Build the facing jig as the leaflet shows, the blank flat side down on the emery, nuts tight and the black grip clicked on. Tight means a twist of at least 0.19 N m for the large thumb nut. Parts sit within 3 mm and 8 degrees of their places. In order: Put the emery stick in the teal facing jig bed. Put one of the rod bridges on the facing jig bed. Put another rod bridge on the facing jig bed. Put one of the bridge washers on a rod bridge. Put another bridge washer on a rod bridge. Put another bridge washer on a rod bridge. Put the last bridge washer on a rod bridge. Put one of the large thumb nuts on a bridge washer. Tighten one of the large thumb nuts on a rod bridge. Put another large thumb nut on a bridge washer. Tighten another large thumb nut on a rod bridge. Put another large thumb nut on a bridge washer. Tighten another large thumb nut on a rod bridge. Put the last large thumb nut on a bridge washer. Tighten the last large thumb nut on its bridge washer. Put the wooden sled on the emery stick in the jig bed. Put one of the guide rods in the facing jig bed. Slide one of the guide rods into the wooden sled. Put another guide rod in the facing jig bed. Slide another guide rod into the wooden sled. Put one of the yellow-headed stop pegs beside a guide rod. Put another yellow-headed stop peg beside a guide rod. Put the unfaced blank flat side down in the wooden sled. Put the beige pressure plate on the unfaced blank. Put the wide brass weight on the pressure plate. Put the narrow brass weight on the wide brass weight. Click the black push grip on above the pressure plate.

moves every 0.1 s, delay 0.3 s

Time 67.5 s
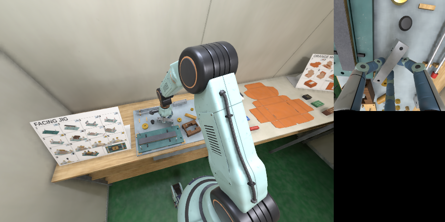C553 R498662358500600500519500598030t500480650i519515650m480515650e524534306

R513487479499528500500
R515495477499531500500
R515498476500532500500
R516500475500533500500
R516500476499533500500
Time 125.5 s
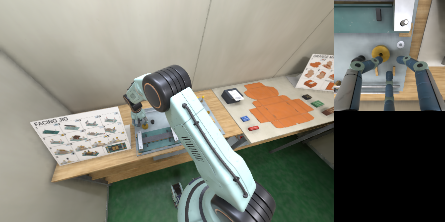C553 R455669354500600500404500527043t500470643i525515640m475515640e501550307

R540487516500508500500t500504497i492495499m509494499
R547491519500509500500t500504499i490494500m510494500
R550494519499510500500t500506500i495497500m504497500
R550495519499510499500t500507500i496498500m503498500
R550496520500510499500t500505500
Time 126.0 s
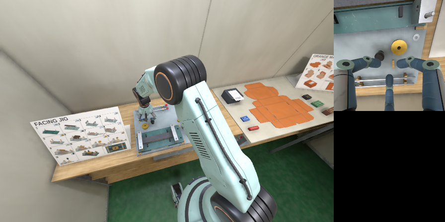C553 R472663360499600500408499538032t500473633i520511633m481511633e511543308

R550496520500510499500t500504500
R550496520500510500500t500500499i498499499m502499499
R550496519500510500500t500503497i494497496m506497496
R550496519500510499500t500502500i501500500m500500499
R549496520500510499500i502501501m499501501
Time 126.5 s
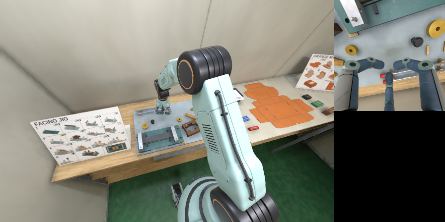C553 R499661371499600500417500555022t500480633i516509633m484509633e525540312

R550496520501510499500
R550496519501510499500
R550496519500510499500
R551496520500510500500
R551496520500510500500
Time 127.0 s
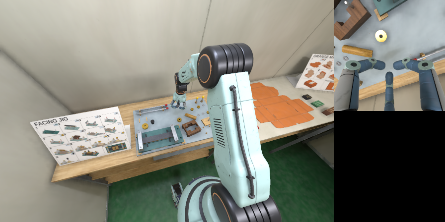C553 R527658382500600500429500570021t500482633i516509633m485509633e538540316

R550496520500510499500
R549496519500509499500
R550497519500510499500
R548499519501510500500
R545504518501509500500
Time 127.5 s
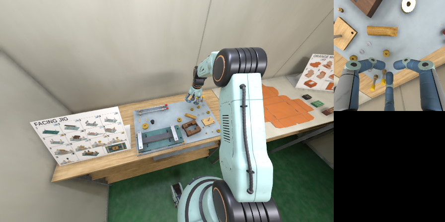C553 R557656394500600499444500583021t500482633i516509633m484509633e552545321

R536516514500507499500
R527529510500505499500
R515536507501503500500
R508535503
R503526501
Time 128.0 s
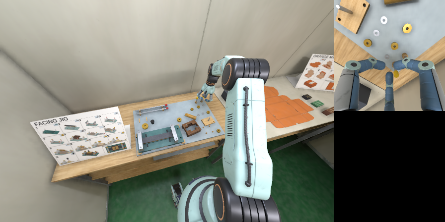C553 R576663401500600499456501590021t500482633i516509633m484509633e563557328

R500515500500500499500
R499506500
R500502500
hold
hold
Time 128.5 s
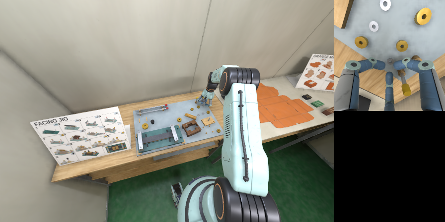C553 R578674402500600500457500590021t500482633i516509633m484509633e564564331

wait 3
R499502500
R499504501
R499506501
R498509501
R499512500
R500512500
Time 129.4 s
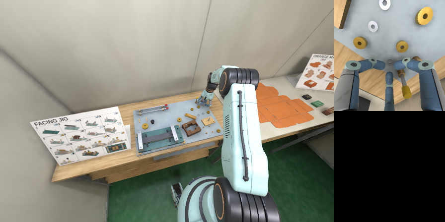C553 R578675403500600500457500590021t500482633i516509633m484509633e564565331

R500508500
R500505500
hold
R500502500
hold
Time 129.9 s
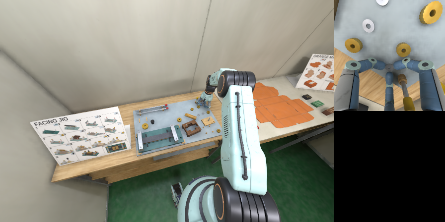C553 R577680403500600500457500590021t500482633i516509633m484509633e564568332

Rm499500500
Rt500505500i496498500m504497500
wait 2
Rt500499500i496498500m501500500
Ri496498500
Rt500501499i498499498m503498498
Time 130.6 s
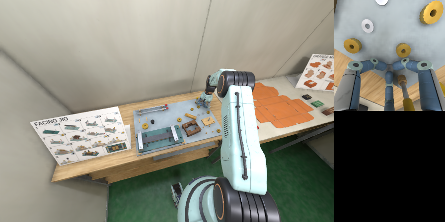C553 R577680403500600500457500590014t500485633i513507633m487508633e564568333

Rt500504498i496498497m505497497
hold
R500501500
R500497500
R500492499
R497481497i496497497m506497497
R492471494t500504498i495497497m506496496
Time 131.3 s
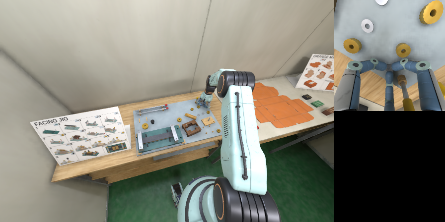C553 R577680403500600500457500590014t500485632i512507632m487508632e564568332

R484468487t500505497i494496496m507496495
R477471480
R469479474
R464488470
R462494468
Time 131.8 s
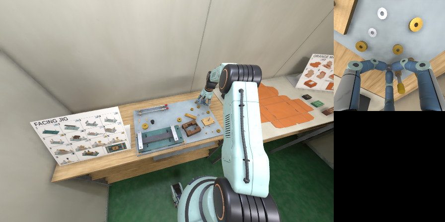C553 R571666397500600500457500590013t500485633i512507632m487507633e560554326

R460495467
R460496467
R460496466
R461496467
R461496467
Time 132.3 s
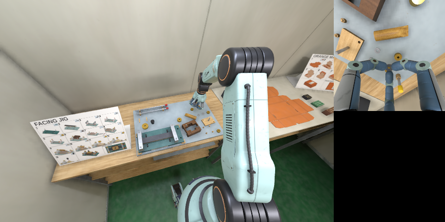C553 R552662382501600500457500590013t500485633i512507632m487507633e549539317

R460496467
R460496467
R460496467
R460496467
R463498469
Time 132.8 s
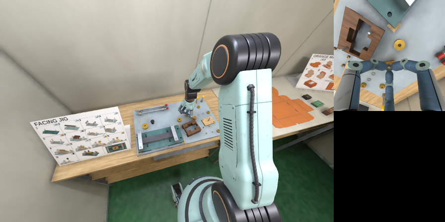C553 R531660363501600500457500590013t500485633i512507632m487507633e539530307

R468500473
R478501481
R488502490
R495502496
R498501499
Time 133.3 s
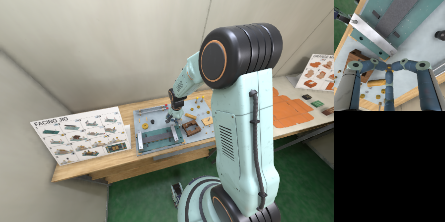C553 R511659347501600500457500590013t500485633i512507632m487507633e531526300

R499500500500500501500
R500500500
hold
hold
hold
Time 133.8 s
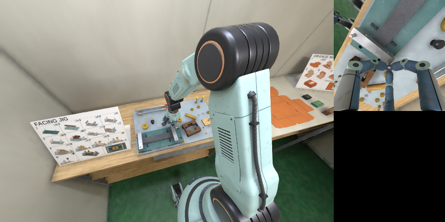C553 R509660345500600500457500590013t500485633i512507632m487507633e530526299

R500501500t500506496m508496494
R500503500
R500506500
R500508501
R500509501
R500508500
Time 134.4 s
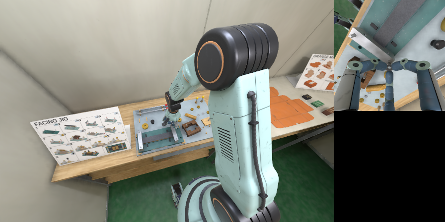C553 R509661345500600500457500590013t500485632i512507632m487508632e530527300

R500508500
R500508500
R500506500
R500504500
hold
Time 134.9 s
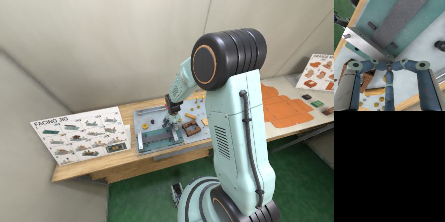C553 R509666345500600500457500590013t500485632i512507632m487508632e529530303

R500501500
hold
hold
Rt500504497i495498497m506497496
Rt500501499i498499499m502499499
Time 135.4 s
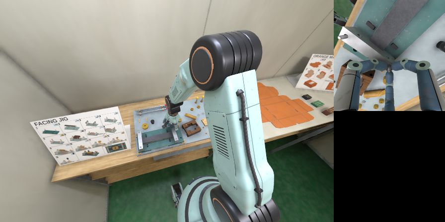C553 R509667345500600500457500590013t500485632i512507632m487508632e528530304

Rt500499500i501501500m499501500
Rt500496500i503502500m497502500
hold
hold
R500499500m499500500
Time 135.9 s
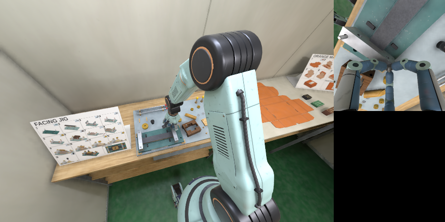C553 R509667345500600500457500590017t500483632i514508632m486509632e528530304

R500495500i501501500m499500500
R501490500
R506485503
R513483507
R526490514
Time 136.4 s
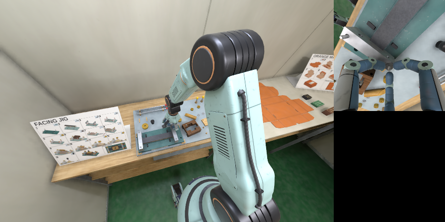C553 R509665345500600500457500590021t500481632i516509632m484509632e529529302

R538498521
R545506525
R548509527
R548511526
R548511527
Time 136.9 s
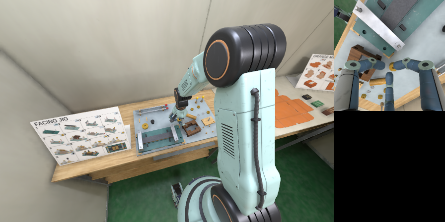C553 R525661354499600500457500590021t500481632i516509633m484510633e537528304

R548511526
R549511526
R548511526
R546511526
R543512524
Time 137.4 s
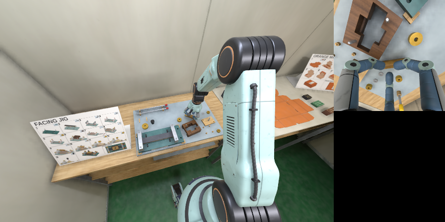C553 R551667369499600499457500590022t500481632i516509633m484510633e550537314

R536512520
R523511512
R510508506
R503505502
hold
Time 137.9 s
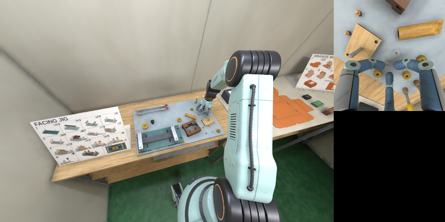C553 R571673380499600499457500590022t500481632i516509633m484510633e561547322

hold
hold
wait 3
R501502501
R501506501
R500511500
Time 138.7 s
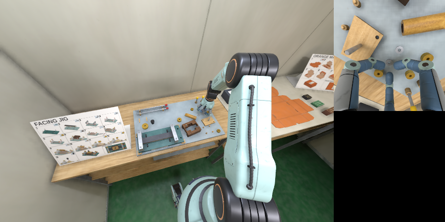C553 R572675381500600500457500590022t500481632i516509633m484510633e561548323

R500513500
R500512500
R500508500
R500504500
hold
